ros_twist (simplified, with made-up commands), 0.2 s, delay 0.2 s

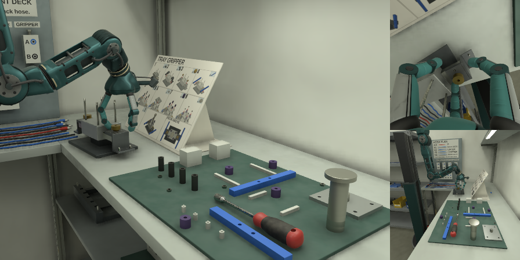R 420 -45 91, 0 0 -100, -93 -36 0, 63, tips 0 -38 152, 33 19 152, -37 21 152. Base. Camera -260 -924 361, 72 64 -26, 66 -75 0

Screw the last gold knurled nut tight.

twist: {linear: {x: 0.035, y: -0.018, z: 0.002}, angular: {x: 0.00, y: 0.00, z: 0.00}}
gripper: {position: 0.049}
thumb: {thumb_x: 0.000, thumb_y: 0.000, thumb_z: 0.000}
index: {index_x: 0.000, index_y: 0.000, index_z: 0.000}
middle: {middle_x: 0.005, middle_y: -0.004, middle_z: 0.001}
cmd_vel: {linear: {x: 0.000, y: 0.000}, angular: {z: 0.00}}
